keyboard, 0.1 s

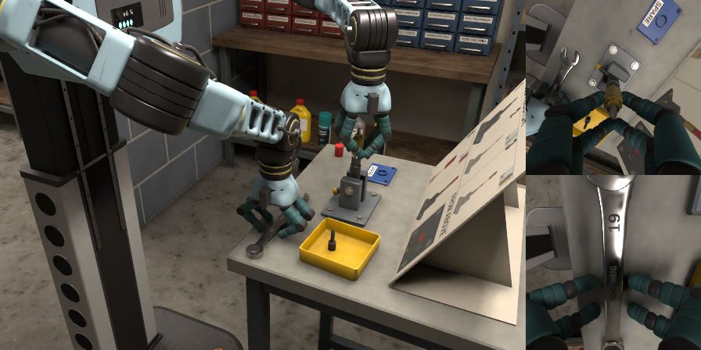R 18 582 769, 0 100 0, 90 0 -44, 29, tips 19 -23 109, 19 22 109, -19 23 109, -19 -22 109. L 178 431 825, 0 100 0, 99 0 11, 13, tips 18 14 130, 19 -15 130, -19 -4 127, -19 6 127. Base. Camera 575, -1 51 86, 100 1 0

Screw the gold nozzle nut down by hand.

L> a4 w2 e12 x12 index 0 -1 1 middle 0 -1 1 ring 0 1 1
